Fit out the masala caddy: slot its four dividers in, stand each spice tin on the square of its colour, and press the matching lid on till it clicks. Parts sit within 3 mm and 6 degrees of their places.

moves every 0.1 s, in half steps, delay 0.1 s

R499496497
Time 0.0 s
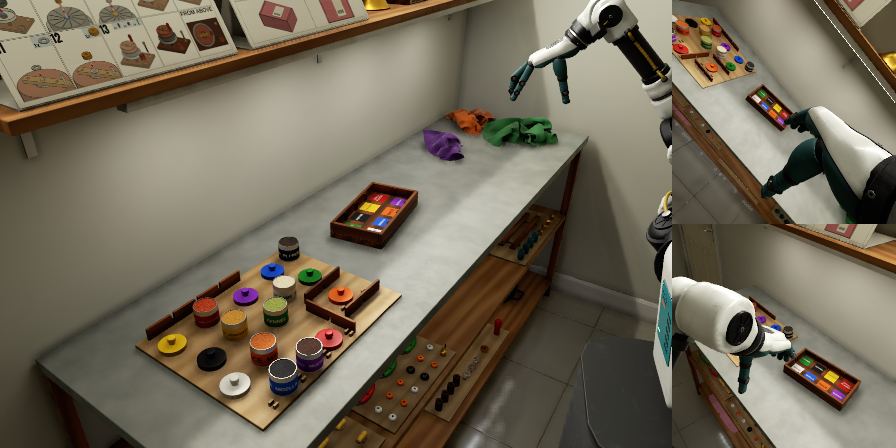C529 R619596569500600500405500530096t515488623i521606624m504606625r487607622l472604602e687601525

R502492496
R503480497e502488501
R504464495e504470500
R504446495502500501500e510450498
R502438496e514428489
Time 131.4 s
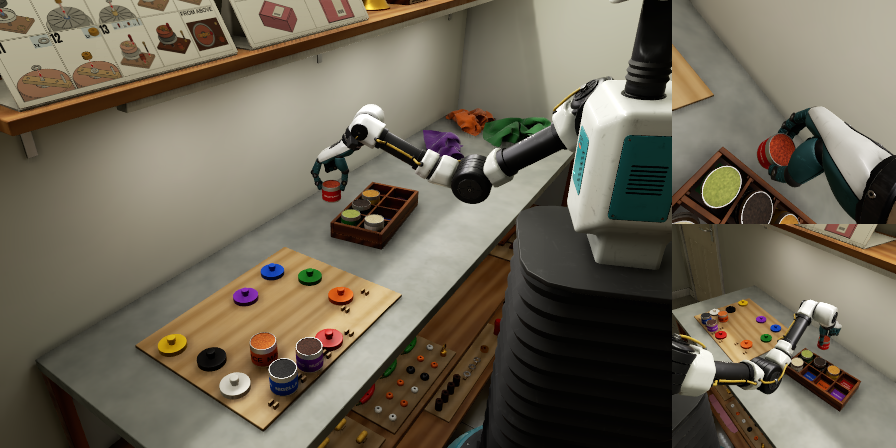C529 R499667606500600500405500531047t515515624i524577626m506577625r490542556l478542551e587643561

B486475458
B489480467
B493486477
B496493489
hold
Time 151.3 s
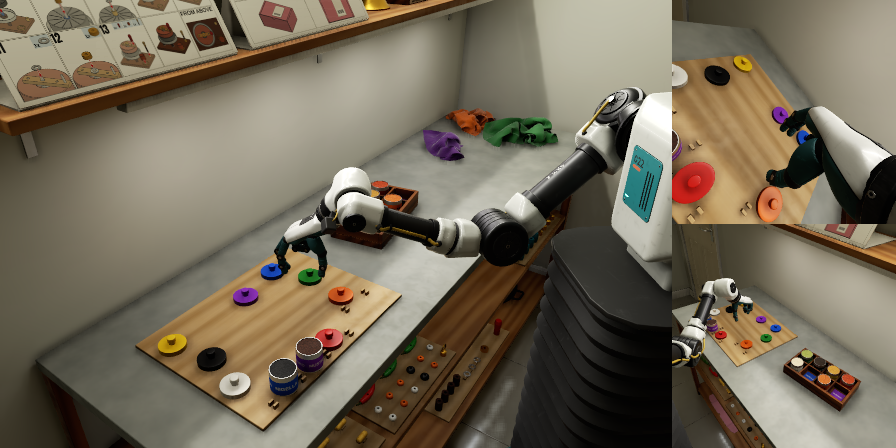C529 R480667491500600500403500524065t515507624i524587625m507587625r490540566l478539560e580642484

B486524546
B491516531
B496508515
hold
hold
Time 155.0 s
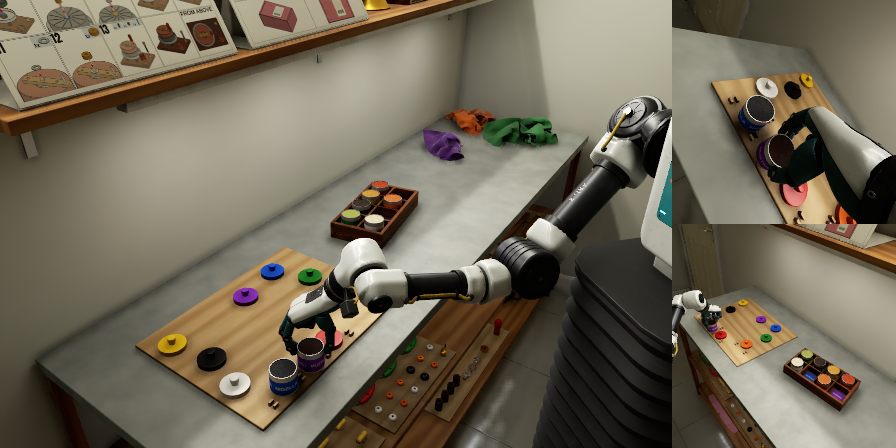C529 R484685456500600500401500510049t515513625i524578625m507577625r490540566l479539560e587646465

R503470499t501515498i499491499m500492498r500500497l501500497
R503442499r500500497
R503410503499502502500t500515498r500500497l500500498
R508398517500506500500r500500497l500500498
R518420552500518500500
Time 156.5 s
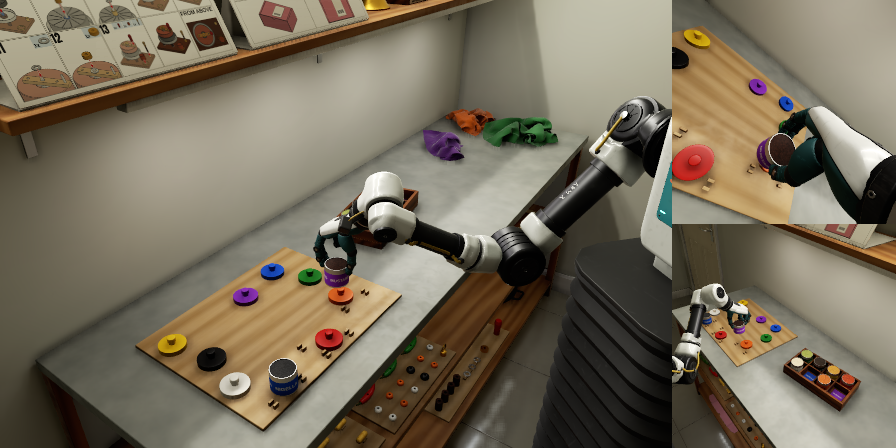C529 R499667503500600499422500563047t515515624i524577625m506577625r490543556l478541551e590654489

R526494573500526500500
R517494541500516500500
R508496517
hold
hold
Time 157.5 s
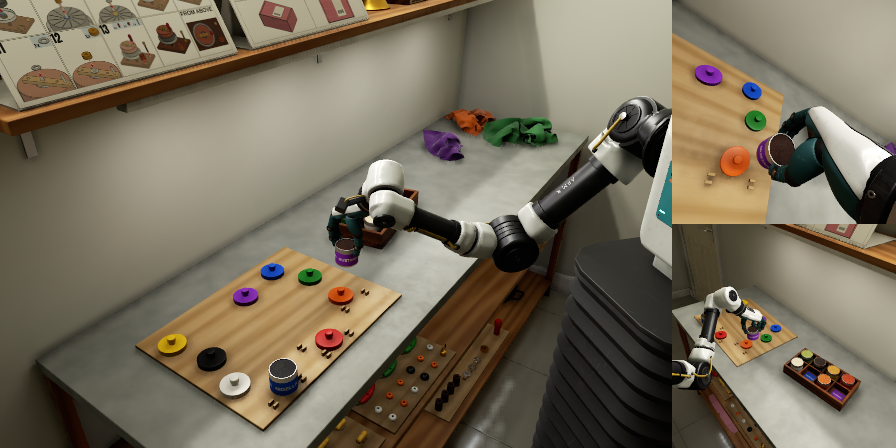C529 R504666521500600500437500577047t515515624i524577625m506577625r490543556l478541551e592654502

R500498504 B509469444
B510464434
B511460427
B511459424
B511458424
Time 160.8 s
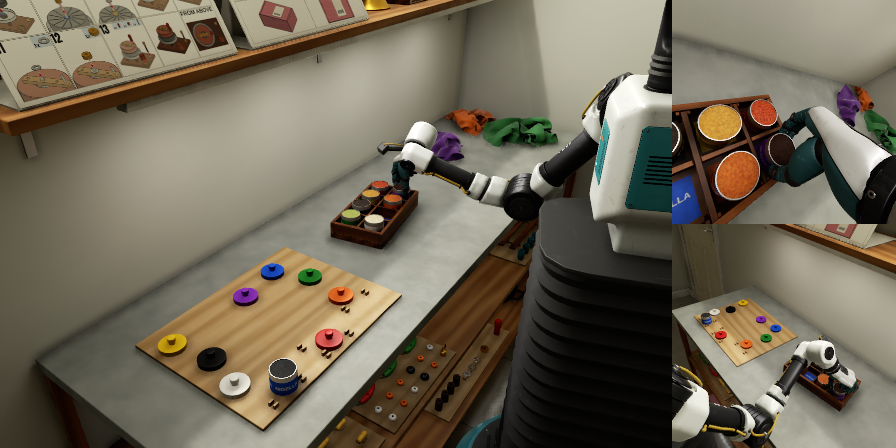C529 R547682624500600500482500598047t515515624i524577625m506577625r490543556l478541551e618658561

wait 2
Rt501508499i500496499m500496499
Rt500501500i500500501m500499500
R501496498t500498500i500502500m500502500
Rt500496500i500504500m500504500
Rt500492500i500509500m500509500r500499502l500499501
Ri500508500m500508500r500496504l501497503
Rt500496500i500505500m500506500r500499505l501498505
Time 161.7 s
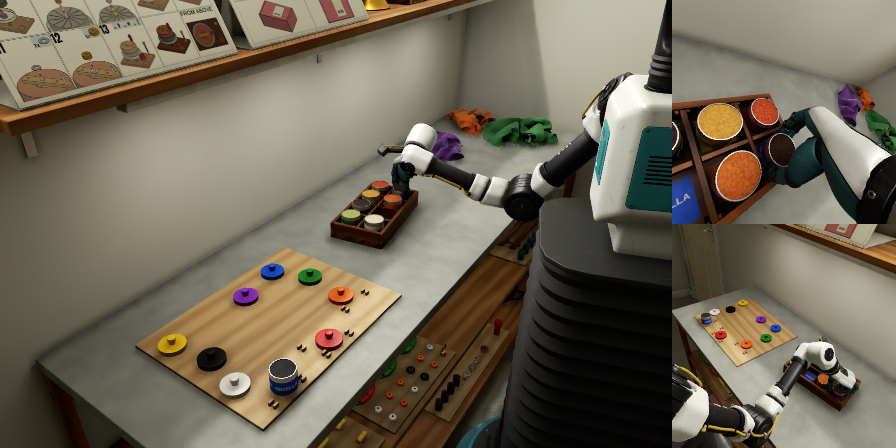C529 R547682624500600500482500598057t515510624i524582626m506582625r490543556l478541551e618658561

Rr500499503
Rr500501505
R502494496l500500502
R502480496
R502458496r500500502l500500502
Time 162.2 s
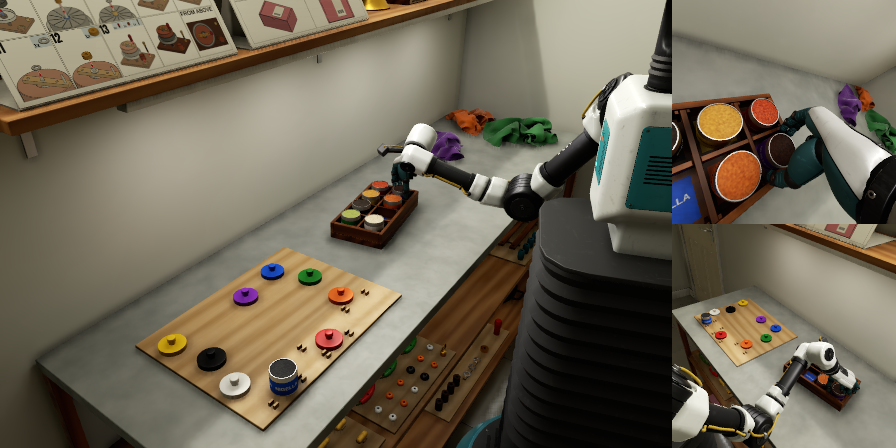C529 R547682624500600500482500598066t515506624i524587626m507587625r490541563l479539556e618658561

R493432492500494500500
R479416479500486500500r500499501l501500502
R463426461500478500500r500499501
R448454446500470500500l500500501
R438482439500464500500
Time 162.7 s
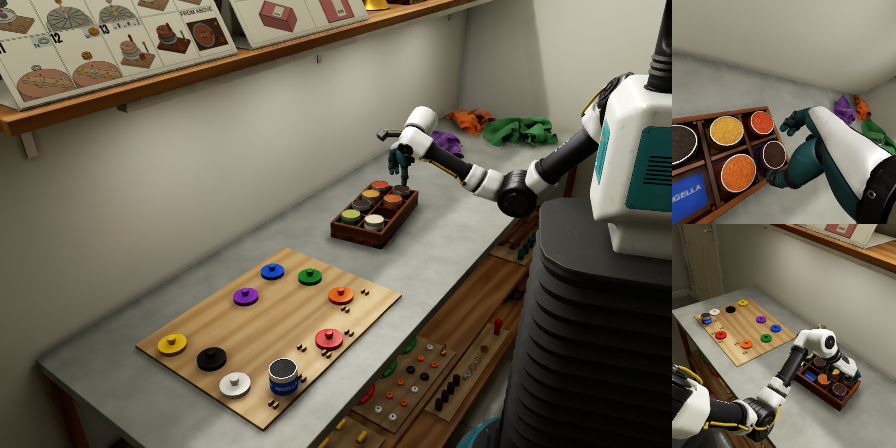C529 R544668621500600500474500597066t515506624i524587626m507587625r490541566l479539559e613655561

R434494437500460500500
R434496437500460500500
R435498435500460500500
R435498435502460501500
R435498435502460501500
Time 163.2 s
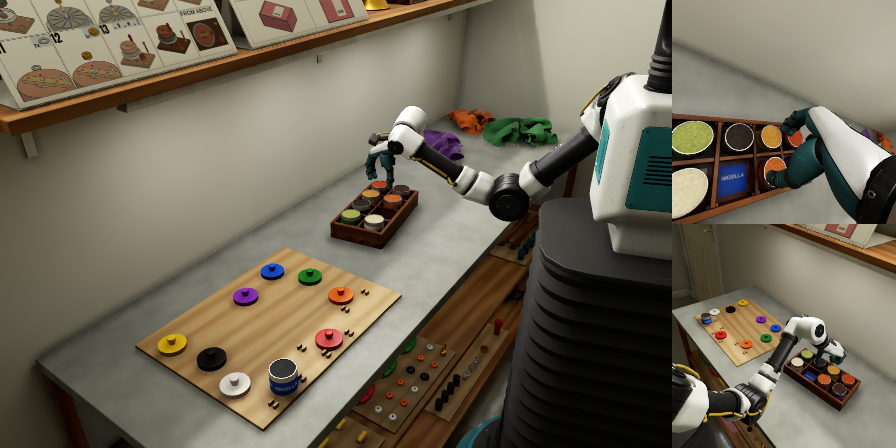C529 R528667607500600500446500584066t515506624i524587626m507587625r490540566l478539559e605653552

R437496436500460500500
R435496435499460502500
R440496442499464502500
R450496451499470502500
R467496465500480500500
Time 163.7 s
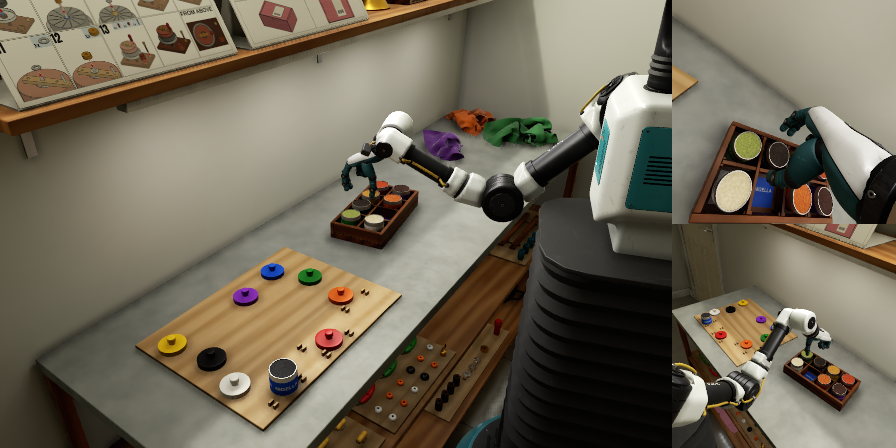C529 R513667592500600500422500562066t515506624i524587626m507587625r490540566l478539559e598649544

hold
hold
hold
hold
R501496498
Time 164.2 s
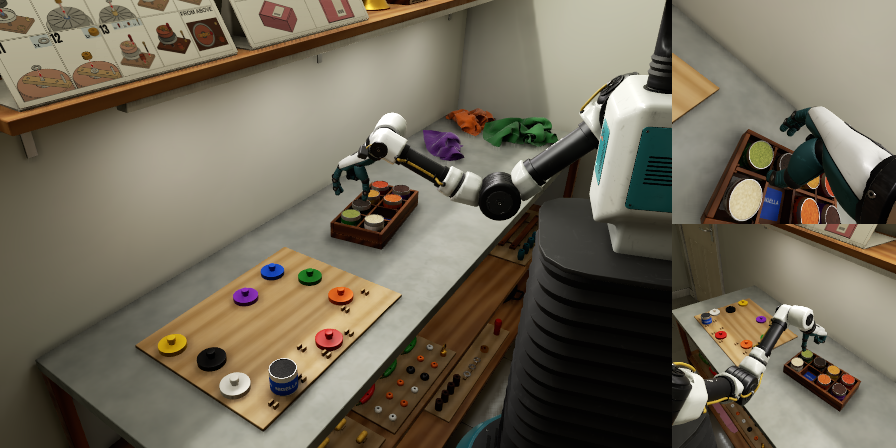C529 R509667588500600500416500555066t515506624i524587626m507587625r490540566l478539559e596647542

B500501503
B501503511
B501507523
B501510535
B502514547
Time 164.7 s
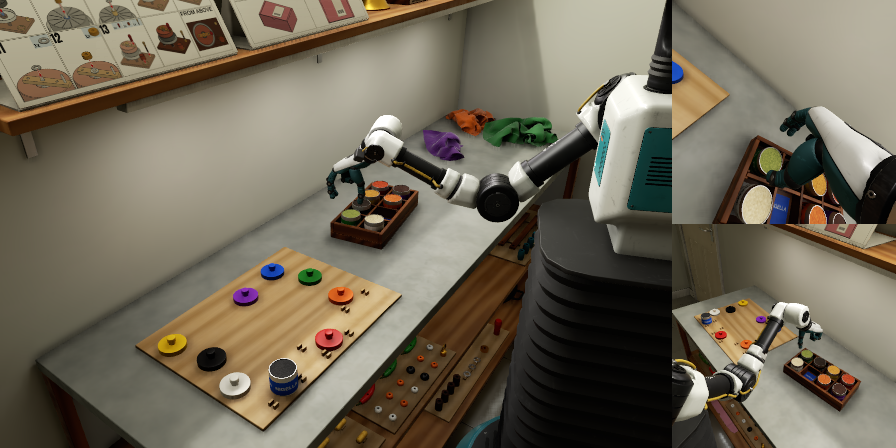C529 R504667581500600500414500551066t515506624i524587626m507587625r490540566l478539559e593647540

B503517558
B503520565
B502521572
B502523578
B502524582
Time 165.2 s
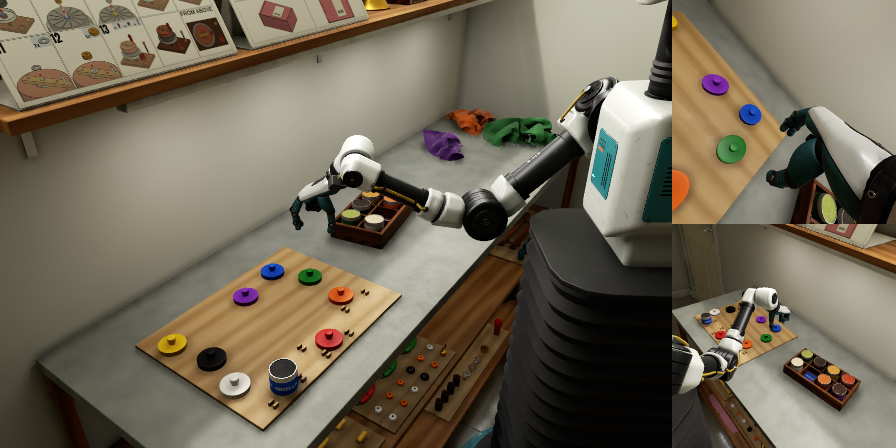C529 R482667538500600500405500531066t515506624i524587626m507587625r490540566l478539559e580647520

B503524582
B502524580
B502523577
B502521572
B503518564
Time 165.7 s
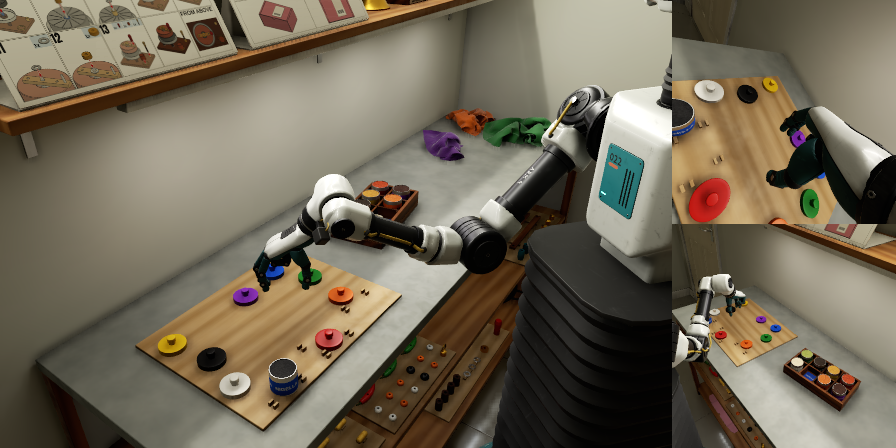C529 R471667478500600500400500502066t515506624i524587626m507587625r490540566l478539559e570647489

B502516556
B502514545
B501510534
B501506521
B500503510
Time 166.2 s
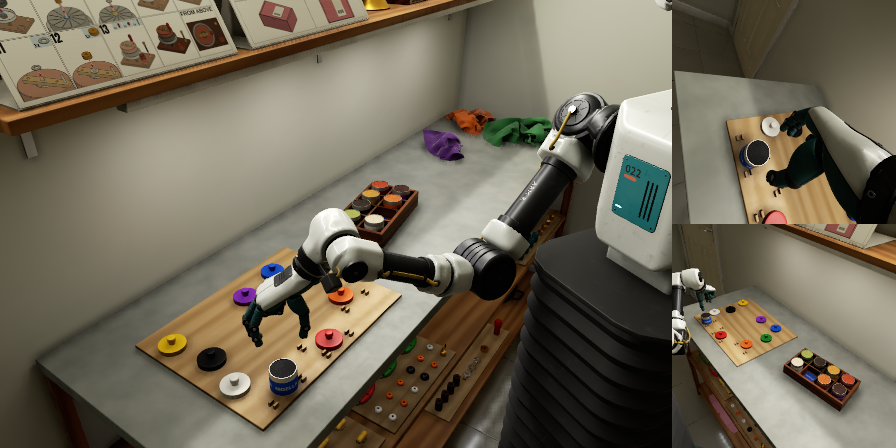C529 R473667442500600500401500486066t515506624i524587626m507587625r490540566l478539559e568647468

hold
hold
hold
hold
hold
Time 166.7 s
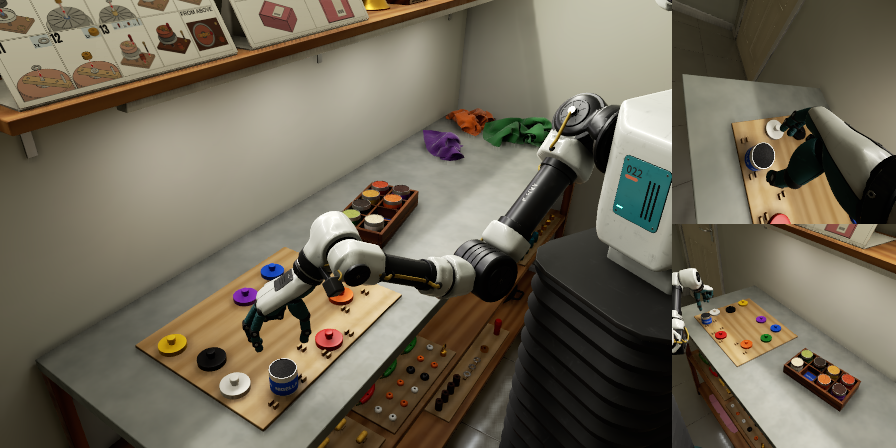C529 R473667441500600500401500485066t515506624i524587626m507587625r490540566l478539559e568647466

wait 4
R503498499
hold
hold
R502524501
R501554503
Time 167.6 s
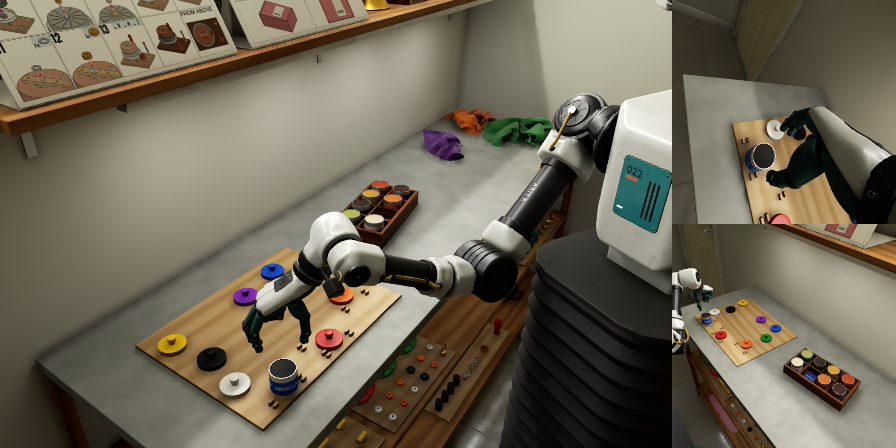C529 R473667441500600500401500485066t515506624i524587626m507587625r490540566l478539559e568647465

R501580503
R500578500
R503562499
R503538499
R503514499
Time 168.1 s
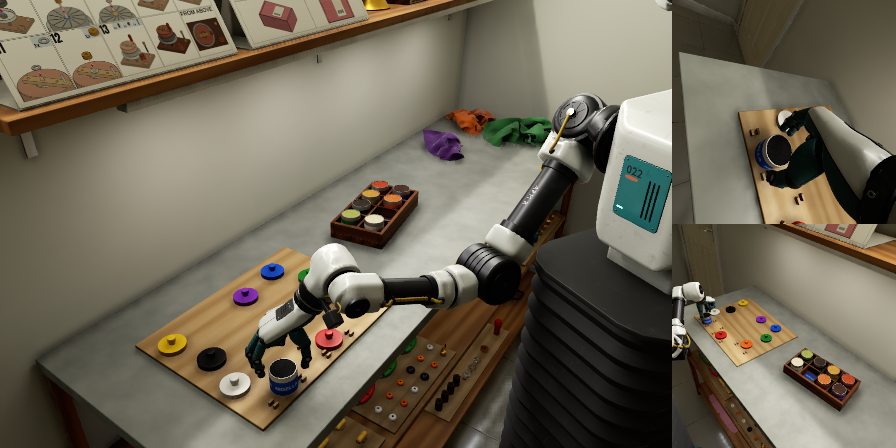C529 R472683441500600500401500485066t515506624i524587626m507587625r490540566l478539559e571651468

hold
R503496499
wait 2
Rt500505500i500495500m500495500
hold
Rm500495500
Rt500504500i500495500m500495500
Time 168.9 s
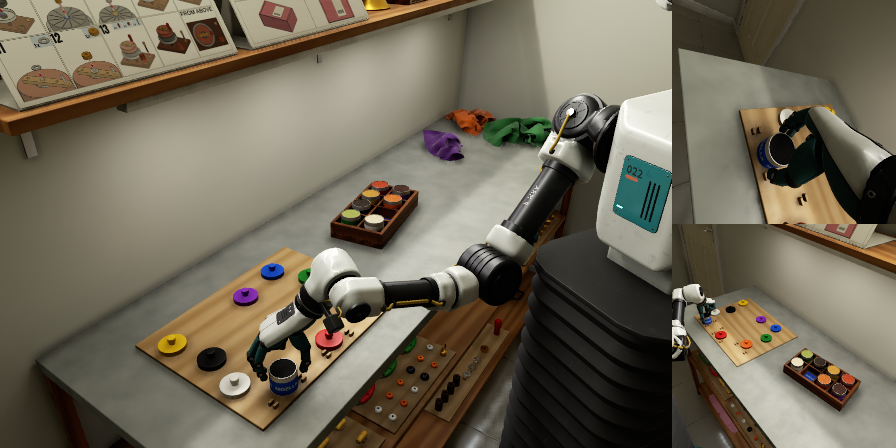C529 R473685441500600500401500485058t515510624i524583626m506583625r490540566l478539559e571651468

Rt500504500i500495500m500495500
Rt500504500i500495500m500495500
Rt500504500i500495500m500495500
Rt501500500i500499500m499500500
Rt501506499i500498499m500498499r500500499l501500499
Rt501512499i499495499m500496499r500500497l501501498
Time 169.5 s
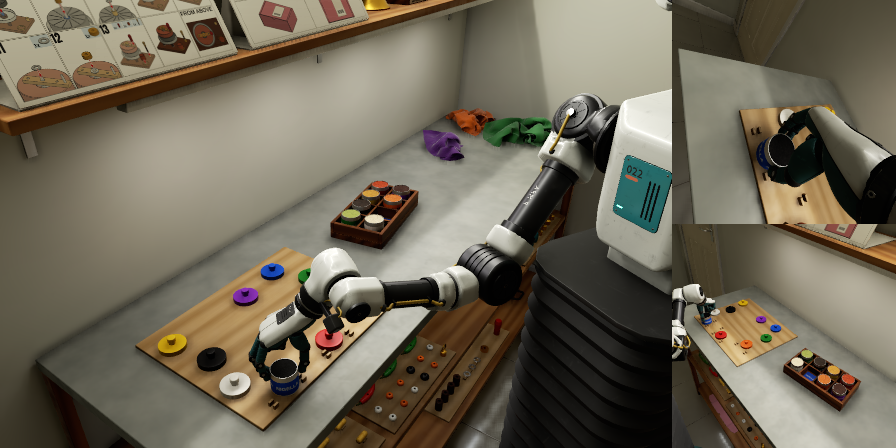C529 R472685441500600500401500485050t515513625i524578626m506578625r490540566l478539559e571651468

Rt501515498i499493499m500494499l501501497
Rt500514498r500500497
R503482499t500515498i499491499m500492499r500500497l500500498
R503456499r500500497l500500498
R503424508500496500500m500492498r500500497l500500498
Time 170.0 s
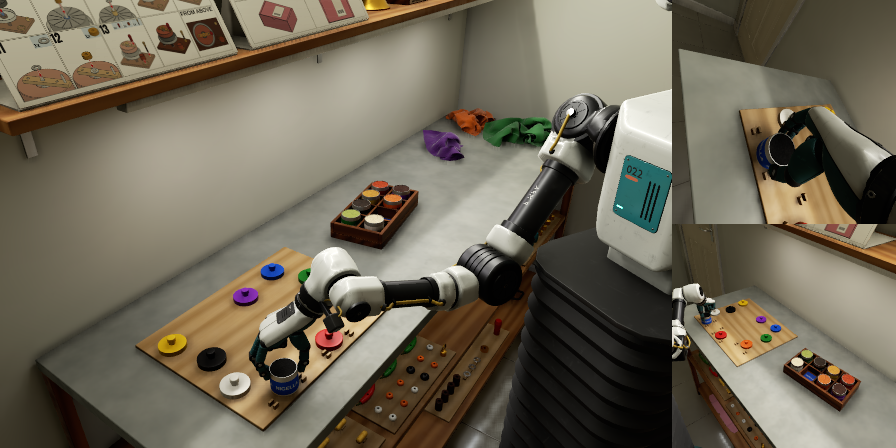C529 R473684441500600500401500485047t515515624i524578625m506577625r490540562l479540556e571651468

R502402525500492500500r500500497l500501498
R505410557500484500500
R506440588500476500500r500501497l500501498
R510474614500468500500
R509490625500466500500
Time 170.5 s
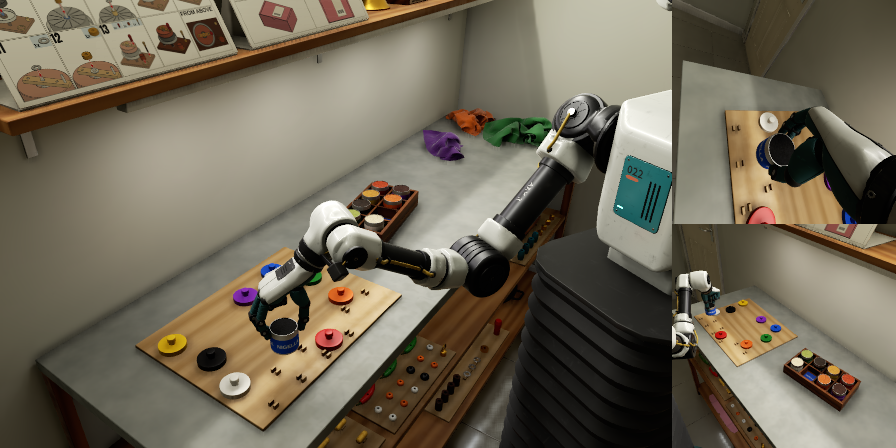C529 R473667453500600500404500473047t515515624i524577625m506577625r490541558l478541553e567650474

R509494627500466500500r499501499l500501499
R508494622500466500500
R509496620500464500500
R511494621500464500500r500502499l500500499
R510494623500466500500
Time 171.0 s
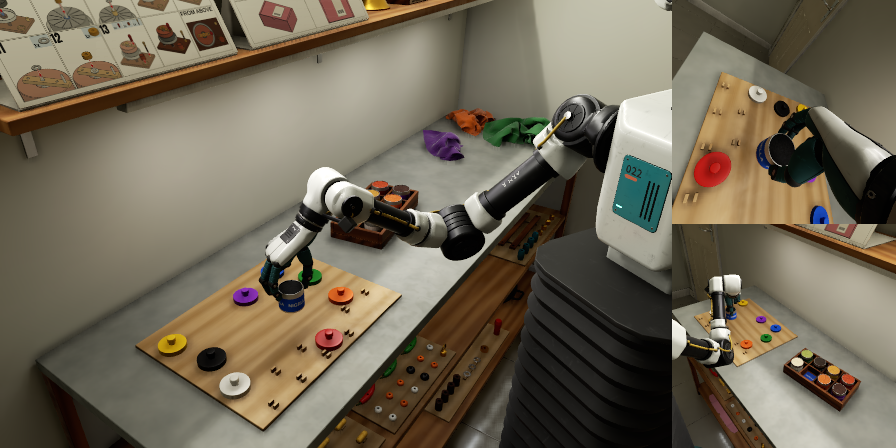C529 R474667483500600500415500447047t515515624i524577625m506577625r490542556l478542551e565652509

R509494625500466500500
R508496613498468499500
R507496595498474499500
R506496564498482499500
R504494530
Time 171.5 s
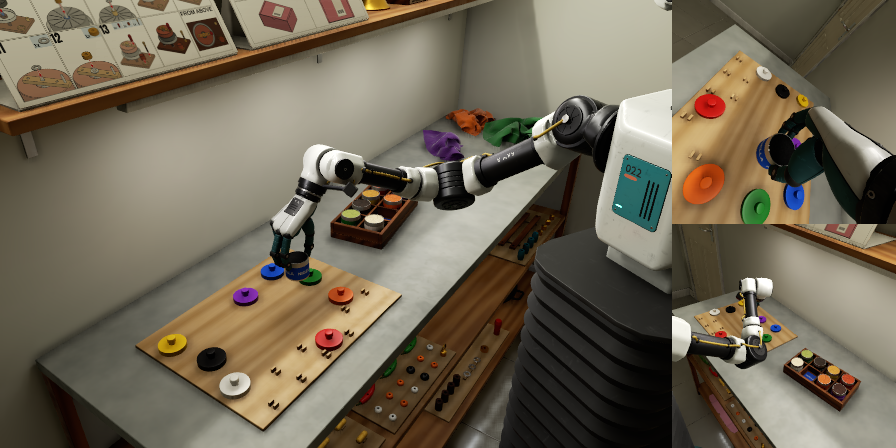C529 R476667509500600500431500427047t515515624i524577625m506577625r490543556l478542551e567639540

hold
hold
hold
hold
B500500497
B499499487
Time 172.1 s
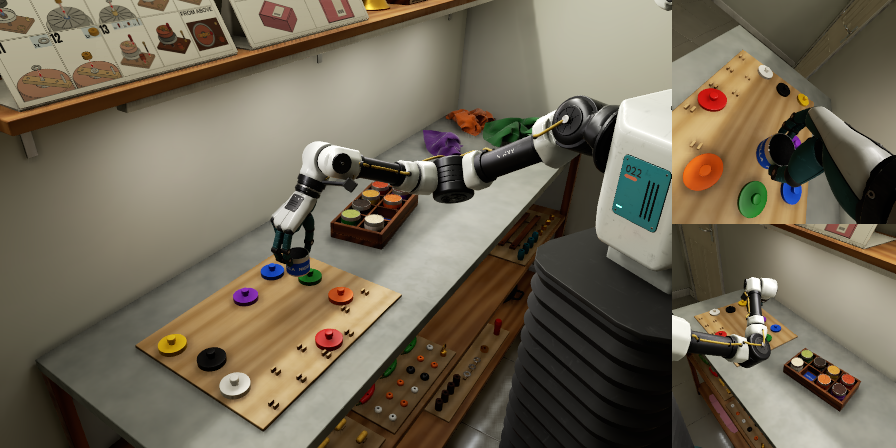C529 R476667512500600500433500426047t515515624i524577625m506577625r490543556l478542551e567636543

B497497472
B495496457
R505496502 B494495444
B493494435
B492493428
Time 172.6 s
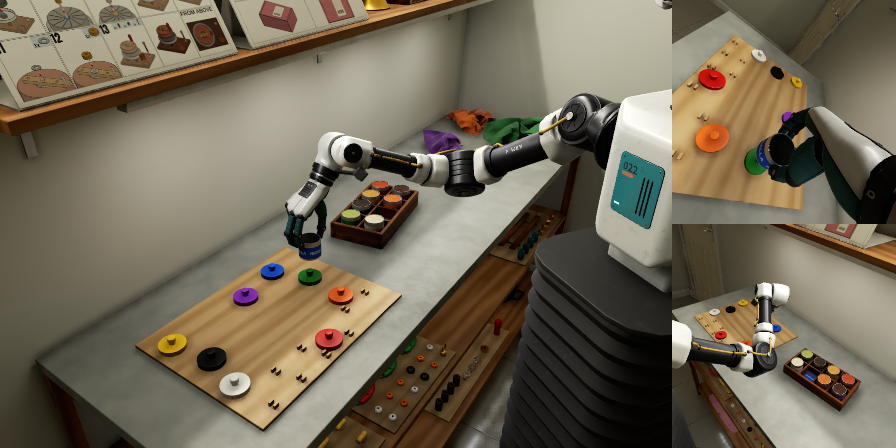C529 R484667532500600500425500434047t515515624i524577625m506577625r490543556l478542551e579636553

B492493424
B492494424
B492494426
B493494432
B494495443
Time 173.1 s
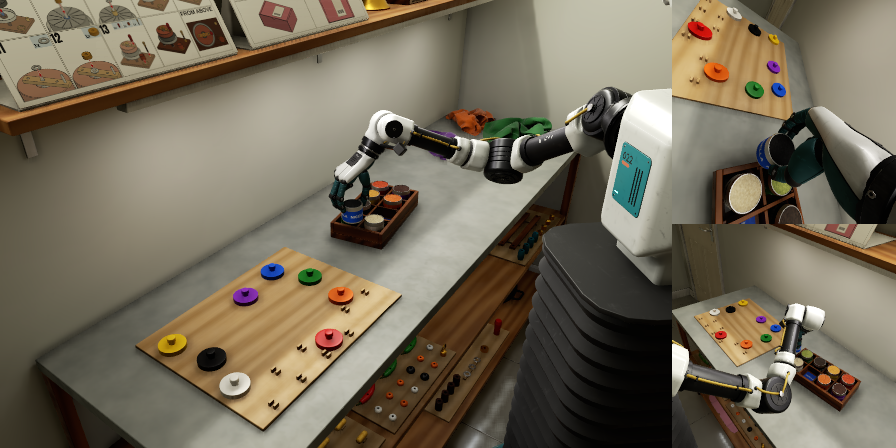C529 R512667575500600500410500456047t515515624i524577625m506577625r490543556l478542551e609636570

B495496454
B497497468
B499499483
hold
hold
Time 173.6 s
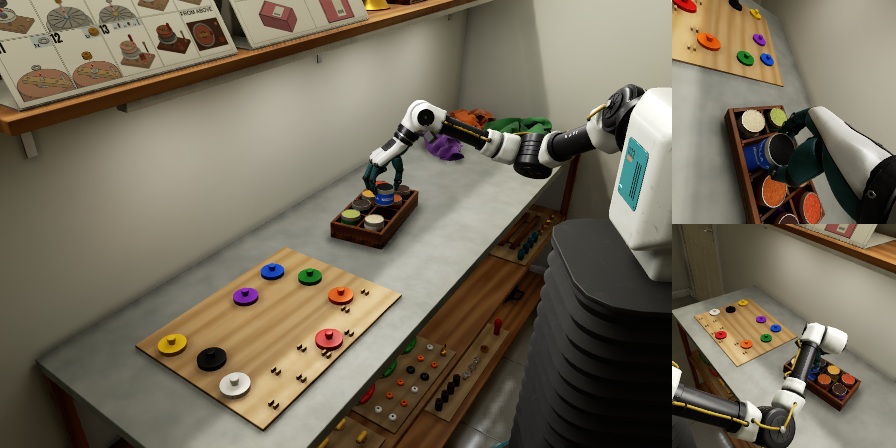C529 R532666596499600499405499470047t515515624i524577625m506577625r490543556l478542551e627636576

hold
hold
hold
hold
hold
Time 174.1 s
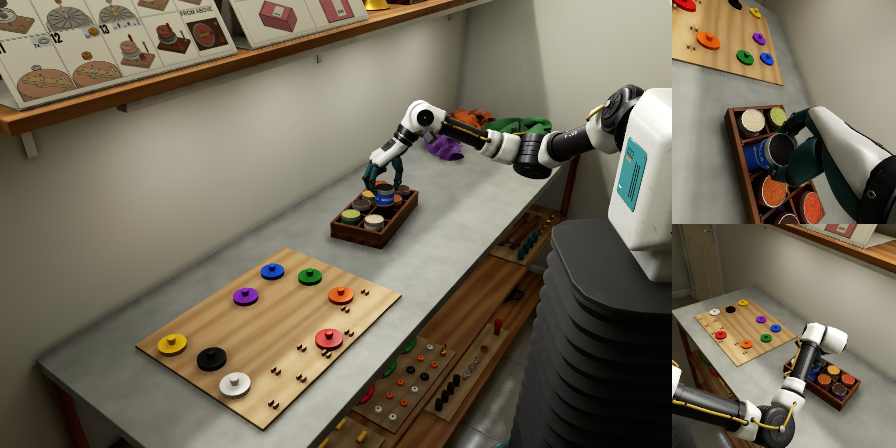C529 R532667595500600500405500470047t515515624i524577625m506577625r490543556l478542551e627636576

Rt499515498
hold
hold
hold
R500514491502498501500
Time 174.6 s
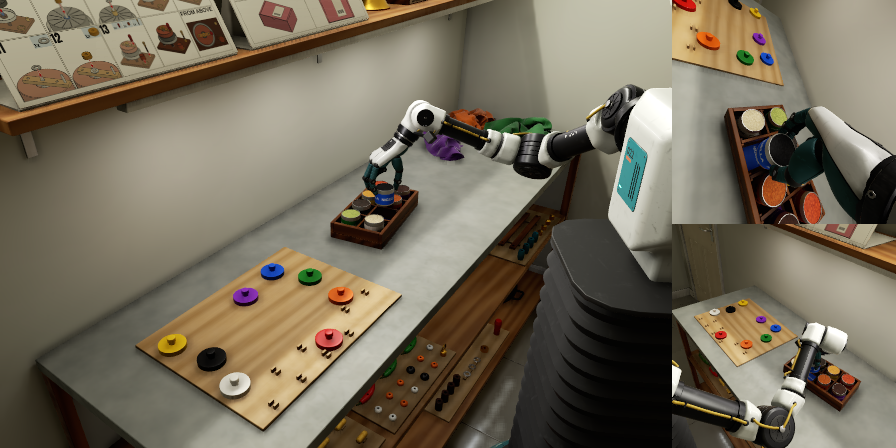C529 R532667595500600500405500470047t513515624i524577625m506577625r490543556l478542551e627636576

R498534484
R498560484502498501500
R500570491t502515498
R502560496
R503540499
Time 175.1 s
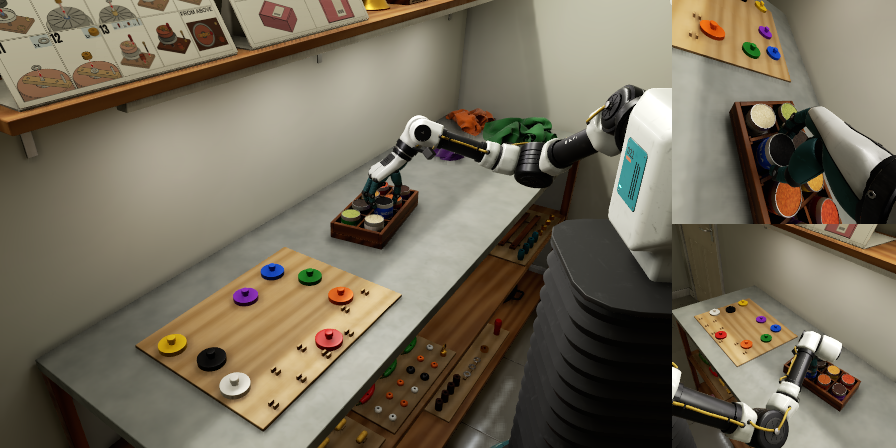C529 R531678593499600500405500469047t514515624i524577625m506577625r490543556l478542551e627641573

R503514499
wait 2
Rt501508499i500496500m500496499
Rt501500500i500499500m500499500
Rt500498500i500502500m500502500
Rt500496500i500504500m500504500
Rt500492500i500510500m500510500r500499502l500499501
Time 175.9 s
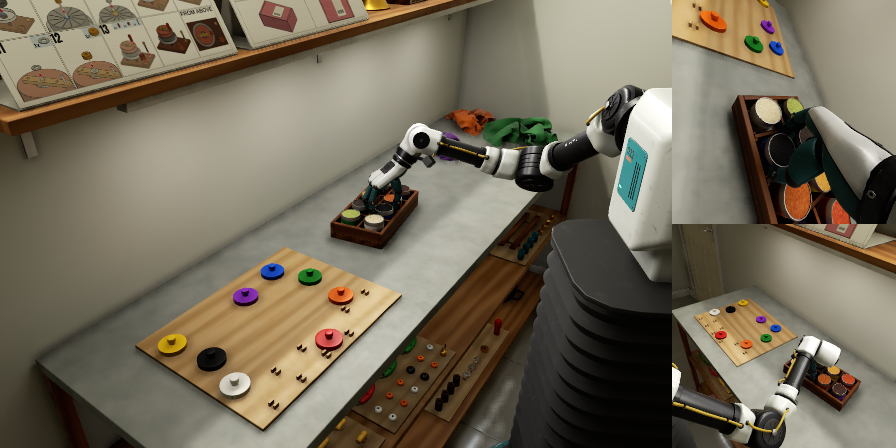C529 R531682593499600501405499469050t514513624i524578625m506577625r490543556l478542551e626643571

Ri500508500r500496504l501497503
Rt501496500i500506500r500499505l500499504
Rt501500500i500501500r500499503l501499503
Rr500500506l501500506
R501494498r500499505
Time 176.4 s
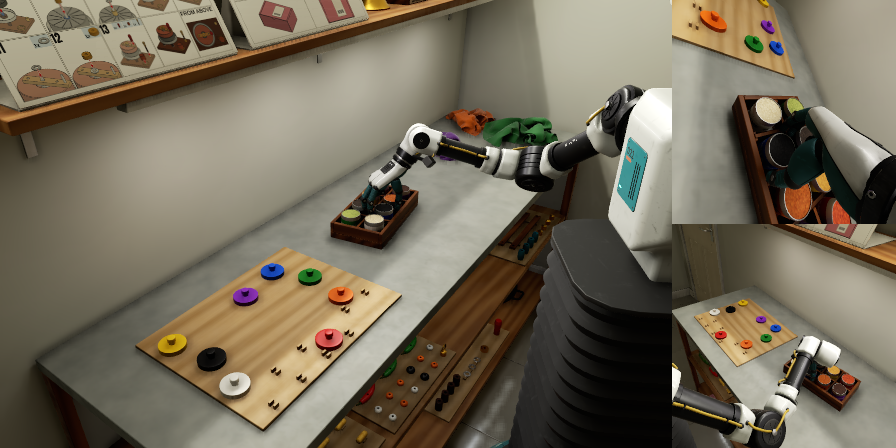C529 R531682593499600501405499469066t515506624i524587626m506587625r490541560l478540554e627643571

R501480498r500499504
R501456498r500500502
R493430486
R479416469500504500500
R458428442500510500500
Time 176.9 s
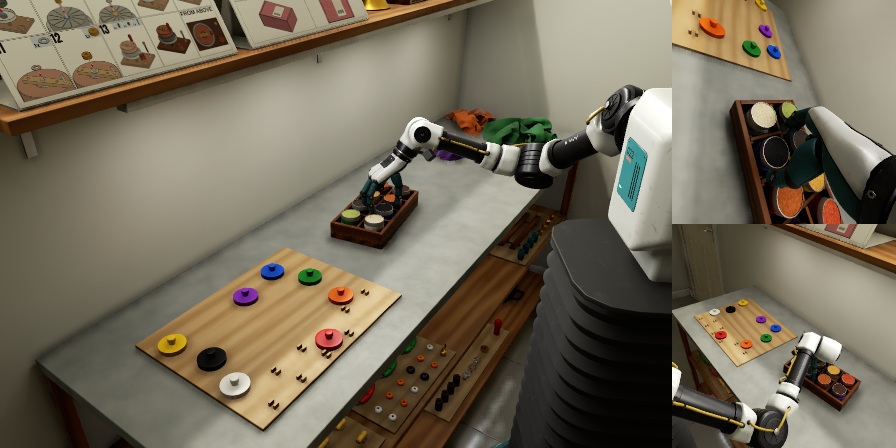C529 R531676593499600501405499469066t515506624i524587626m506587625r490540566l479539559e626641573

R441454421500514500500
R431482405500518500500
R426494401500518500500
R428496402500518500500
R430496403500518500500
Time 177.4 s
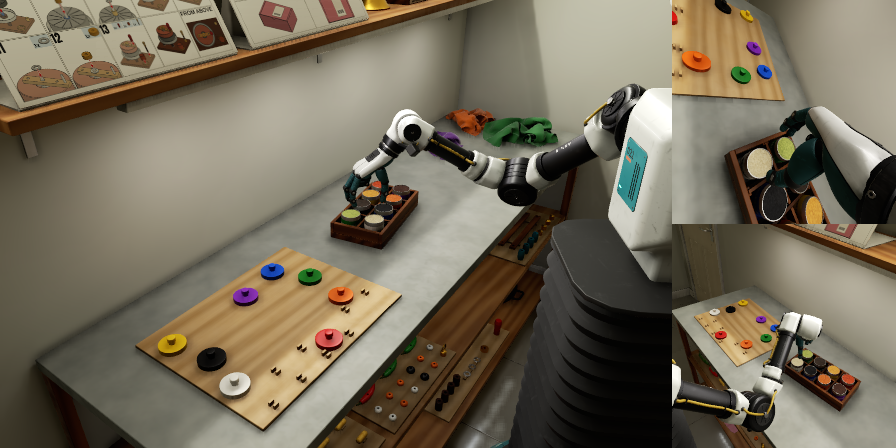C529 R517667575499600500402499480066t515506624i524587626m506587625r490540566l479539559e611647558

R428496402500518500500
R428496402500518500500
R428496402500516500500
R430496403500516500500
R428496402502518501500
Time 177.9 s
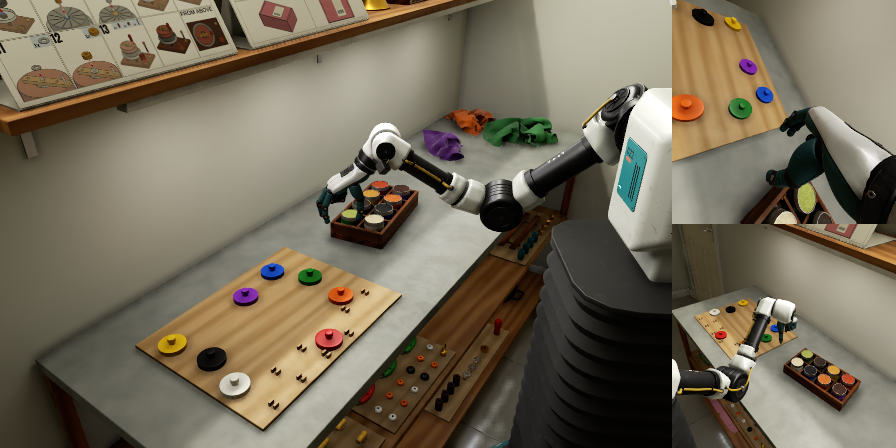C529 R500667553500600500400500494066t515506624i524587626m506587625r490540566l479539559e593649532

R428496402502518501500
R435496411502516501500
R446496425500514500500
R464498449
R482498472499504502500
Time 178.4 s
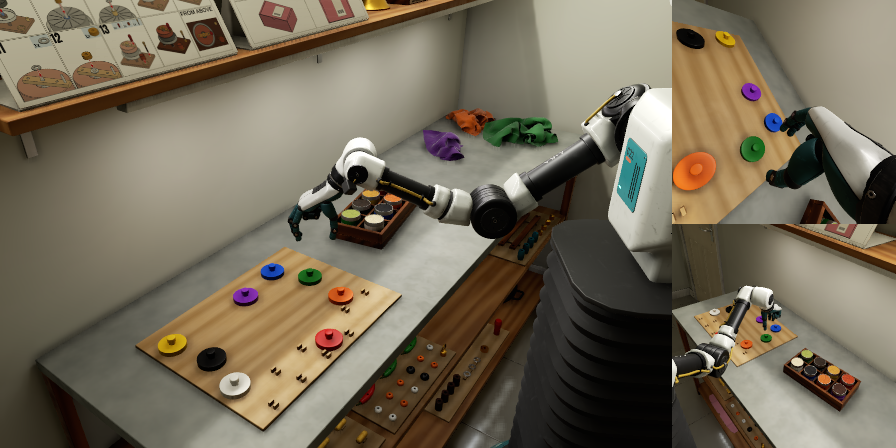C529 R484666531500600500400500508066t515506624i524587626m506587625r490540566l479539559e582640512

hold
R503496499
hold
hold
hold
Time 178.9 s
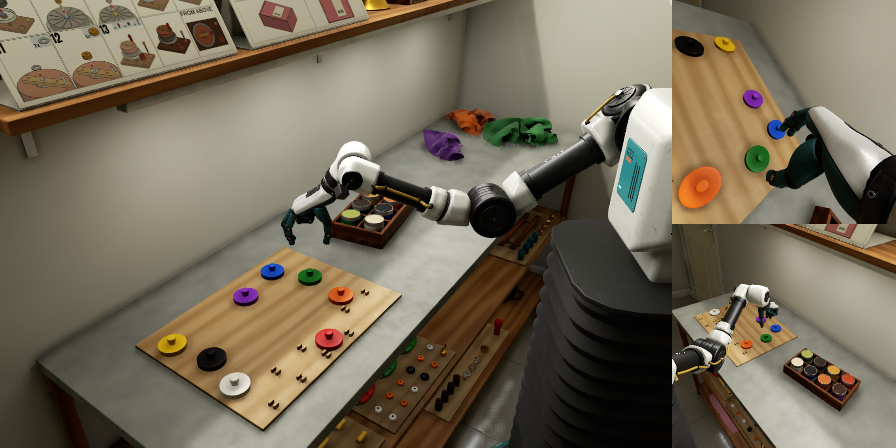C529 R482666528500600500400500509066t515506624i524587626m506587625r490540566l479539559e581639510

R503498499
hold
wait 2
R500516500500502500500t500506500i500495500m500494500
R498540504t500512500i500488500m500488500
R499572506t500512500m500488500
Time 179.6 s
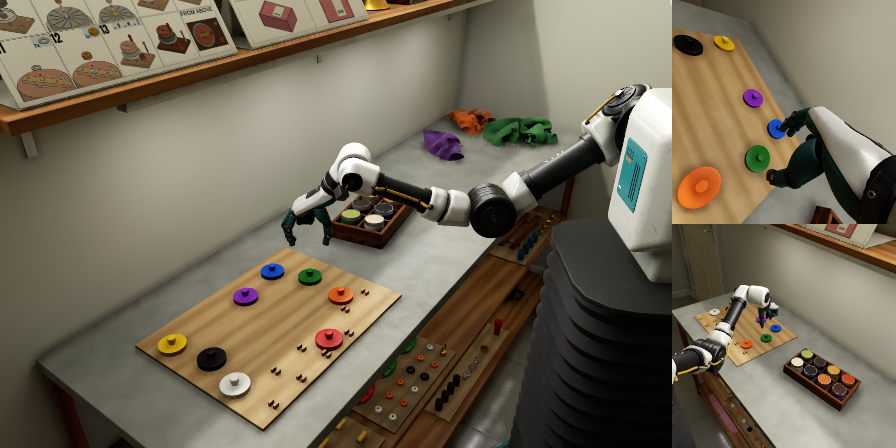C529 R482669528500600500401500510060t515509624i524584626m506584625r490540566l479539559e581639510

R500588504t500511500i500488500m500488500
R502584501t500509500i500494500m500495500
R501568498502500501500t500502500i500494500m500495500
R502542496t500503500m500497500
R502526496m500498500
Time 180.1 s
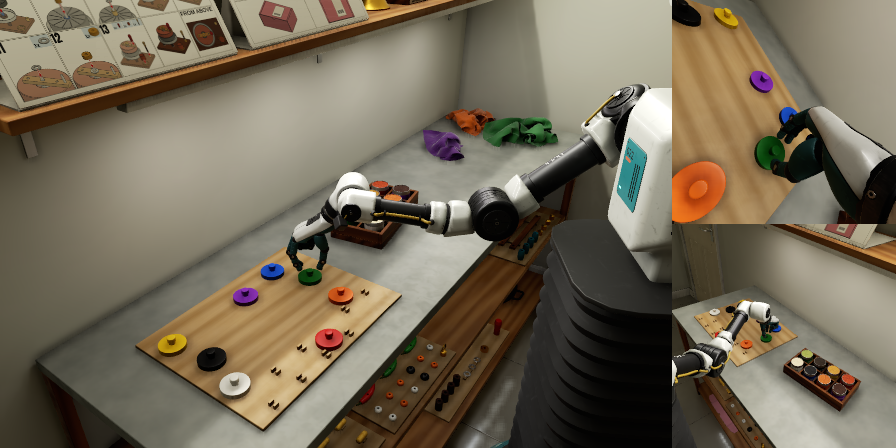C529 R481687530500600500401500510033t515523625i524570626m506571625r490540566l479539559e583642511

Rt500507499i499496499m500497499r500500499l500500499
Rt500502500i500498500m500498500r500499500l500499500
Ri500501500m500499500r500500501
Ri500502500r500500501l500500501
Ri500501500
Rt500505500i500495500m500495500
Ri500496500
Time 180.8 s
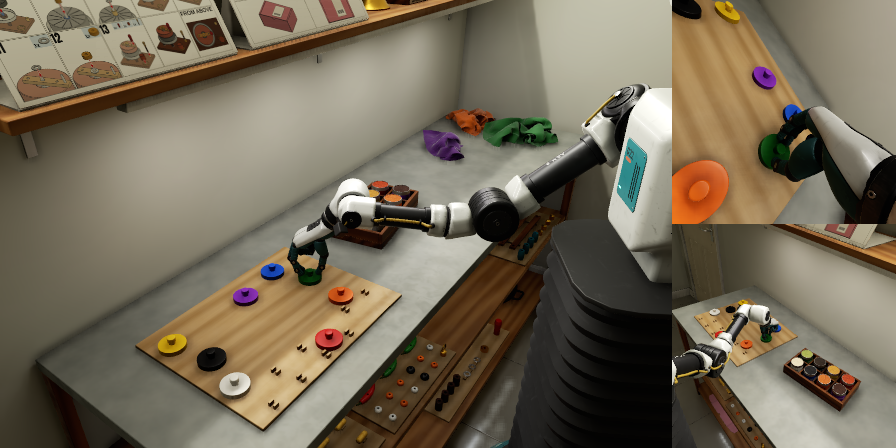C529 R481690529500600500401500510027t515526625i524568625m506568625r490540566l478539560e583642511

R502496496t500505500i500495500m500495500
Rt500505500i500495500m500495500
Rt500504500i500495500m500495500
Rt500505500i500495500m500495500
Rt500500499i500499500m500495500
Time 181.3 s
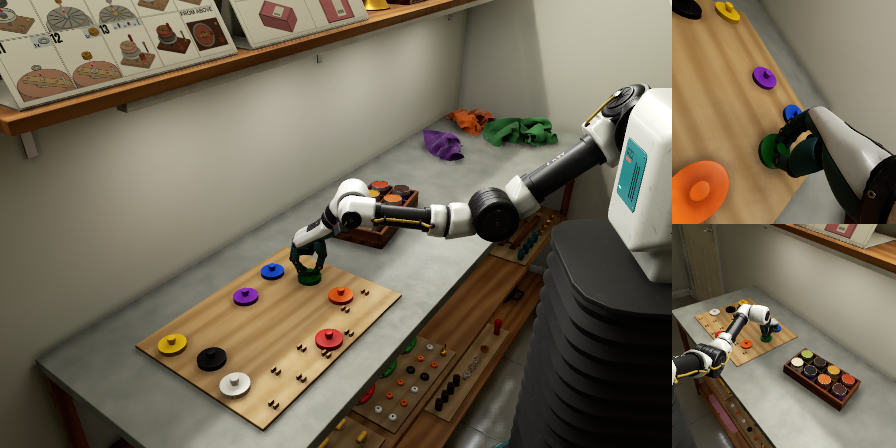C529 R481689529500600500401500510013t515532625i524561626m506560625r490540566l478539560e583642511

Rt500502499i500498499m500499499
R501498498t501511497i499495498m500497498r500500499l501500499
Rt501518495i499492498m500495497r500500497l501500497
R501482498
R503458499i498492497m500494497r500500497l501500497
